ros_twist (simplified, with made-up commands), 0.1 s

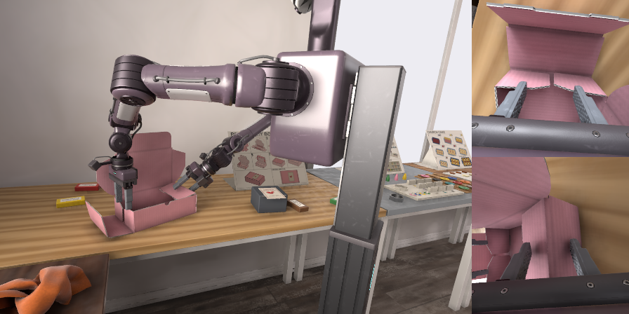R 533 32 869, 57 47 -67, -14 -75 -65, 54. L 569 264 881, 0 0 -100, 98 -19 0, 65. Base. Camera -202 769 1261, 53 -81 -23, -83 -56 6

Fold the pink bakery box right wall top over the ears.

right_twist: {linear: {x: 0.002, y: 0.001, z: -0.012}, angular: {x: -0.40, y: 0.03, z: 0.04}}
right_gripper: {position: 0.043}
left_twist: {linear: {x: 0.000, y: 0.000, z: 0.000}, angular: {x: 0.00, y: 0.00, z: 0.00}}
left_gripper: {position: 0.066}
cmd_vel: {linear: {x: 0.000, y: 0.000}, angular: {z: 0.00}}
